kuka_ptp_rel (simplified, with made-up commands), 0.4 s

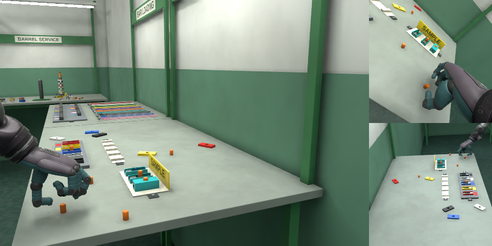R joints 65 63 43 115 -53 -2 -23, 476 -95 21, 4 3 -100, 86 50 5, 23, tips 16 20 107, 17 73 108, 6 44 74, -10 40 66, -21 39 60. Torso joints 745. Base. Camera 759 -671 302, -5 98 -19, 100 5 -1

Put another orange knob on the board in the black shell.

PTP_REL {A1 -1.59, A2 1.18, A3 -2.17, A4 -0.71, A5 0.02, A6 -1.84, A7 -0.35}
GRIP(12.9)
SET_thumb({thumb_x 0.5, thumb_y 3.0, thumb_z 0.0})
SET_index({index_x 0.3, index_y -6.8, index_z 0.0})
